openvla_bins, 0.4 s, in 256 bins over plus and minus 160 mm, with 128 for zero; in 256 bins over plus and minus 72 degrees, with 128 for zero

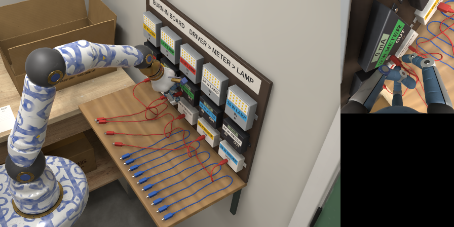R 23 -71 1383, 45 41 79, -72 70 5, 29, tips 0 28 99, 17 11 145, -17 11 145. Base. Camera 1053, 2 -73 -68

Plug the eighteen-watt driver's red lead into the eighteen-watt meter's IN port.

125 124 123 128 128 128 51 128 128 130 129 129 129 128 128 128 128 128 128
